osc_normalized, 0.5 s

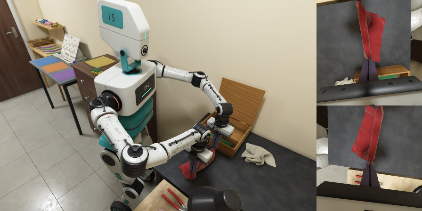R 470 -146 115, -1 0 -100, 96 -29 -1, 2. L 537 59 116, -1 0 -100, -95 30 1, 2. Base. Camera 543 -704 883, -35 74 -58, 91 42 0

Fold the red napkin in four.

[0.186, -0.062, -0.321, 0.000, 0.000, 0.000, 1.00, 0.187, -0.061, -0.322, 0.000, 0.000, 0.000, 1.00, 0.000, 0.000, 0.000]
